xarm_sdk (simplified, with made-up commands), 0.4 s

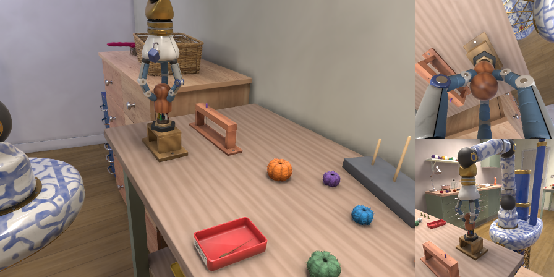R 449 4 156, 0 1 -100, -43 90 1, 29, tips 0 -24 146, 19 11 146, -19 10 146. Base. Camera 135 -683 391, 50 75 -43, 84 -54 3
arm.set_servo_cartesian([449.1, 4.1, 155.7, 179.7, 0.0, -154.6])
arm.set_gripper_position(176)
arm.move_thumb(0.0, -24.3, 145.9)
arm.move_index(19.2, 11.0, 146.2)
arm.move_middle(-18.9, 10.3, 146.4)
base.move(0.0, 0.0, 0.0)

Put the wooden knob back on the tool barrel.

arm.set_servo_cartesian([449.1, 6.1, 135.2, 179.7, 0.0, -154.6])
arm.set_gripper_position(88)
arm.move_thumb(0.0, -12.7, 141.2)
arm.move_index(2.3, 1.7, 137.4)
arm.move_middle(-2.7, 1.5, 138.4)
base.move(-0.1, 0.1, 0.0)
